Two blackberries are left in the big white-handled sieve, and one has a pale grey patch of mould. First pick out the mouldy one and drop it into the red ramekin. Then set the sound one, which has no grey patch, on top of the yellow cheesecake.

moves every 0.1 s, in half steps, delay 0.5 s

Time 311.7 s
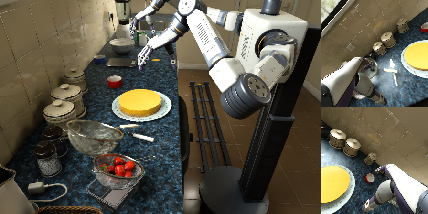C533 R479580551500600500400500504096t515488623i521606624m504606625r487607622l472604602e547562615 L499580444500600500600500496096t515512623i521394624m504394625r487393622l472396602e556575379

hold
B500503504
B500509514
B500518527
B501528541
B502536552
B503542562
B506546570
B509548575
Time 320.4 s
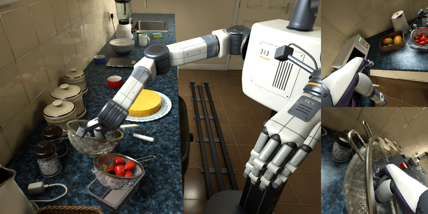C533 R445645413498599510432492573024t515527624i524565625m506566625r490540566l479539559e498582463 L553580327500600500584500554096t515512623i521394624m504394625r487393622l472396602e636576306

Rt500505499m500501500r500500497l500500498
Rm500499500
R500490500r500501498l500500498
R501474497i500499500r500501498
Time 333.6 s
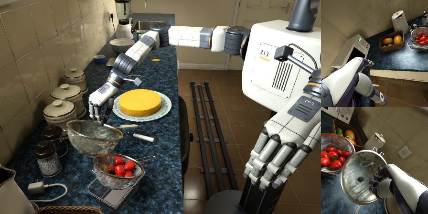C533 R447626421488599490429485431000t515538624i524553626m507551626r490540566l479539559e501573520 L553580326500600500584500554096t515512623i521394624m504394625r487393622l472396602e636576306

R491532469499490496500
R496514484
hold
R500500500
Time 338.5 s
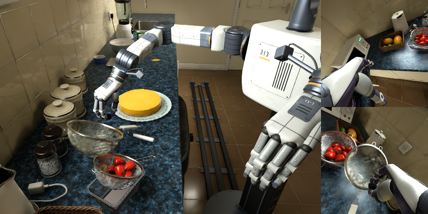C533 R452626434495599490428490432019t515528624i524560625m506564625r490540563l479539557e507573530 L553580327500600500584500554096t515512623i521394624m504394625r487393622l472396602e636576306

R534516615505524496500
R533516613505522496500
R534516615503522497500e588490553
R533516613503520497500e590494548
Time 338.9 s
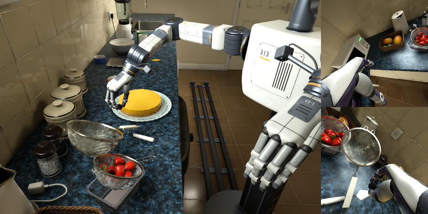C533 R458629457496600494417493444019t515528624i524560625m506564625r490540563l479539557e520572546 L553580327500600500584500554096t515512623i521394624m504394625r487393622l472396602e636576306

R534518615503520497500t499503499r500501499
R530530610503516497500
R529546600503514497500
R521562573
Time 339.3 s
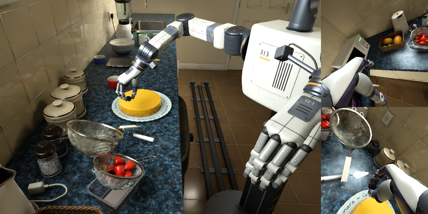C533 R465632480498600497409497458019t515528624i524560625m506564625r490540563l479539557e536569559 L553580327500600500584500554096t515512623i521394624m504394625r487393622l472396602e636576306

R512570545502504499500
R505562519
R502546506e491514499
R501522502e498510501
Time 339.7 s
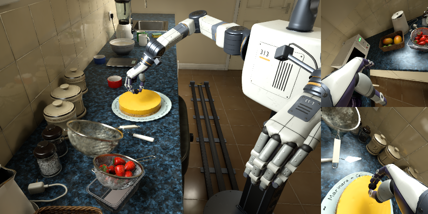C533 R471635500499600499405499469020t515527624i524560625m506564625r490541562l479539557e553567567 L553580327500600500584500554096t515512623i521394624m504394625r487393622l472396602e636576306

R500506500
hold
hold
hold
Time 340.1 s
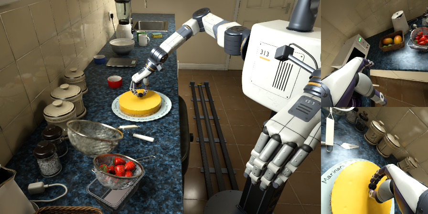C533 R475649513500600500403500474020t514527624i524560625m506564625r490541562l479539557e557566568 L553580327500600500584500554096t515512623i521394624m504394625r487393622l472396602e636576306

hold
hold
Rm501500500
Rt500501500i500499500m501500500
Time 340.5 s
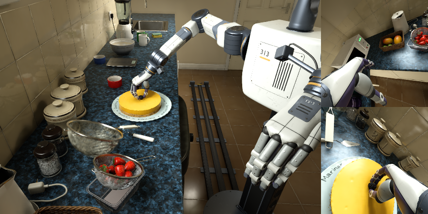C533 R475651514500600500403500474019t514528624i524560625m506562625r490541562l479539557e556567567 L553580327500600500584500554096t515512623i521394624m504394625r487393622l472396602e636576306

Rt500499500i500501500m500501500
Rt500497500i500503500m499503500
Rt500495500i500505500m499505500
Rt501494500i500510500m500507500r500500502l500500501
Rt501498500l500500502
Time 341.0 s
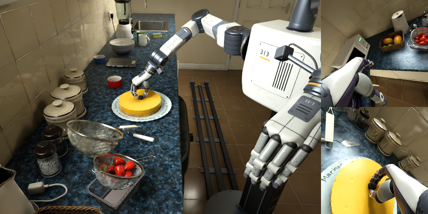C533 R475651514500600500403500474018t514528624i524560625m507563625r490541562l479539557e556567567 L553580327500600500584500554096t515512623i521394624m504394625r487393622l472396602e636576306

Rm500504500r500500502
R500498500r500500502l500500502
R500484500
R500462500
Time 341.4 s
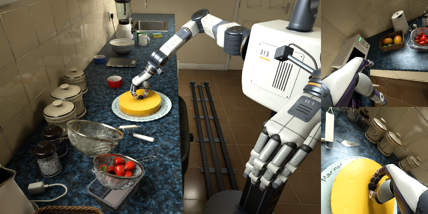C533 R475652514500600500403500474026t514524624i524564625m506566625r490541562l479539557e556567567 L553580327500600500584500554096t515512623i521394624m504394625r487393622l472396602e636576306

R500434500
R504412499
R512398493r500499501e542492510
R524394489e541496506
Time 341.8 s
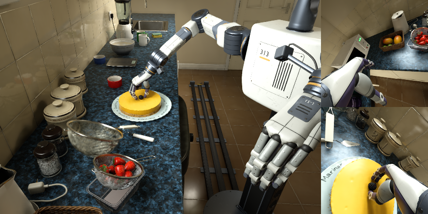C533 R475651514500600500403500474033t514523624i524571625m506571625r490541565l479539559e556567567 L553580327500600500584500554096t515512623i521394624m504394625r487393622l472396602e636576306

R531404486e538498505
R533424486
R522456490
R509484495
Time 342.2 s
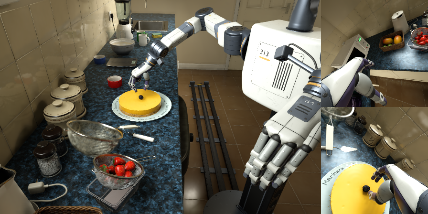C533 R475638513500600500403500474033t514523624i524571625m506572625r490541565l478539559e561565568 L553580327500600500584500554096t515512623i521394624m504394625r487393622l472396602e636576306

hold
hold
R500500500
hold
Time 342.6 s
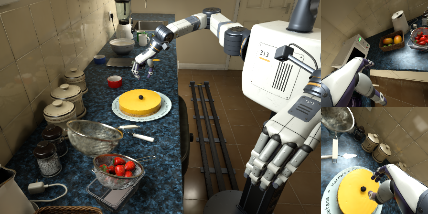C533 R481620511500600500403500474034t514523624i524571625m506572625r490540566l478539559e568564570 L553580327500600500584500554096t515512623i521394624m504394625r487393622l472396602e635577306

hold
hold
hold
hold
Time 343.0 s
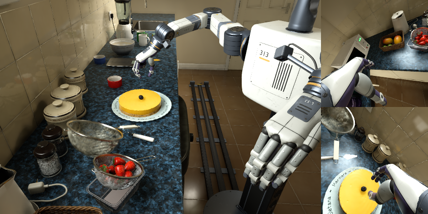C533 R481619510500600500403500474034t514523624i524571625m506572625r490540566l478539559e569564570 L553580327500600500584500554096t515512623i521394624m504394625r487393622l472396602e635577306

hold
hold
hold
hold
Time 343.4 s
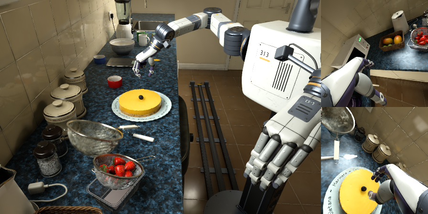C533 R482619510500600500403500474034t514523624i524571625m506572625r490540566l479539559e569564570 L553580327500600500584500554096t515512623i521394624m504394625r487393622l472396602e635577306

hold
hold
hold
hold
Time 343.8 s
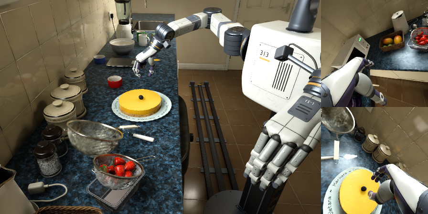C533 R482619510500600500403500474034t514523624i524571625m506572625r490540566l479539559e569564570 L553580327500600500584500554096t515512623i521394624m504394625r487393622l472396602e635577306

done
